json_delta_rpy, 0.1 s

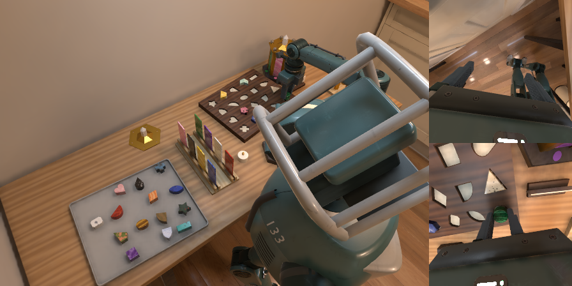R 12 -676 47, 1 0 -100, -67 -75 -1, 30. L 311 362 233, 0 0 -100, 0 -100 0, 110. Base. Camera 208 295 922, 6 -62 -78, -99 -10 0

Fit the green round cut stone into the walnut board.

{"right": {"position": {"x": 0.2, "y": 0.0, "z": -3.2}, "grip": 0.00}}
